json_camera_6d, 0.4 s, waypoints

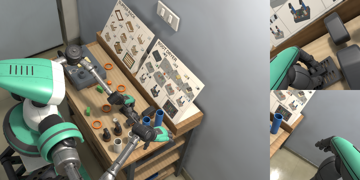R 96 235 1457, -5 63 77, 84 -39 38, 96, tips 15 -12 123, 21 106 124, 4 106 125, -13 107 122, -28 104 102. L -37 118 1931, -5 63 78, -70 54 -47, 10, tips 16 -32 125, 24 -56 126, 6 -57 125, -10 -40 66, -21 -39 59. Base. Camera 2378, 5 -63 -77
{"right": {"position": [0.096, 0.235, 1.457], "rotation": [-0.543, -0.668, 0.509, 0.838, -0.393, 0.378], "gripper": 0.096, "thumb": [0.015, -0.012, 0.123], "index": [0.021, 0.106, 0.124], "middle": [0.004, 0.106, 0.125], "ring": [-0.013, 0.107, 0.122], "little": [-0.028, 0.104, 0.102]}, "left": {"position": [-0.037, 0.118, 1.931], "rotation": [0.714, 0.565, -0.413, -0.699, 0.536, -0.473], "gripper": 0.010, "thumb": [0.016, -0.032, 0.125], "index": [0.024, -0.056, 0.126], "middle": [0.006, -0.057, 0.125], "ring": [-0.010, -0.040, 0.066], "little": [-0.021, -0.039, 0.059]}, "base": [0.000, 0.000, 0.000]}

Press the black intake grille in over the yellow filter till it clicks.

{"right": {"position": [0.096, 0.235, 1.458], "rotation": [-0.543, -0.668, 0.509, 0.838, -0.393, 0.378], "gripper": 0.096, "thumb": [0.015, -0.012, 0.123], "index": [0.021, 0.106, 0.124], "middle": [0.004, 0.106, 0.125], "ring": [-0.013, 0.107, 0.122], "little": [-0.028, 0.104, 0.102]}, "left": {"position": [-0.051, 0.089, 1.920], "rotation": [0.751, 0.536, -0.386, -0.659, 0.565, -0.496], "gripper": 0.000, "thumb": [0.018, -0.060, 0.113], "index": [0.020, -0.042, 0.120], "middle": [0.005, -0.043, 0.119], "ring": [-0.010, -0.040, 0.062], "little": [-0.020, -0.040, 0.056]}, "base": [0.000, 0.000, 0.000]}
